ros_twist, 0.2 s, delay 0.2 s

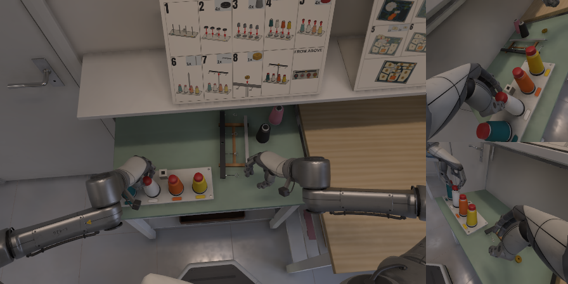R 454 -159 902, -17 29 -94, 87 49 0, 32, tips 15 26 134, 25 75 135, 7 75 135, -11 43 71. L 491 192 874, 0 0 -100, -87 50 0, 20, tips 16 -32 134, 26 -69 135, 7 -67 135, -11 -47 60. Base. Camera 151 -5 1884, 41 -3 -91, -8 -100 0

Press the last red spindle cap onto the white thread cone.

right_twist: {linear: {x: 0.000, y: 0.000, z: 0.000}, angular: {x: 0.00, y: 0.00, z: 0.00}}
right_gripper: {position: 0.032}
right_thumb: {thumb_x: 0.000, thumb_y: 0.000, thumb_z: 0.000}
right_index: {index_x: 0.000, index_y: 0.000, index_z: 0.000}
right_middle: {middle_x: 0.000, middle_y: 0.000, middle_z: 0.000}
right_ring: {ring_x: 0.000, ring_y: 0.000, ring_z: 0.000}
left_twist: {linear: {x: -0.001, y: 0.003, z: -0.031}, angular: {x: 0.00, y: 0.00, z: 0.00}}
left_gripper: {position: 0.005}
left_thumb: {thumb_x: 0.004, thumb_y: -0.022, thumb_z: -0.009}
left_index: {index_x: -0.002, index_y: 0.010, index_z: -0.005}
left_middle: {middle_x: -0.004, middle_y: 0.005, middle_z: -0.005}
left_ring: {ring_x: 0.000, ring_y: 0.000, ring_z: 0.000}
cmd_vel: {linear: {x: 0.000, y: 0.000}, angular: {z: 0.00}}
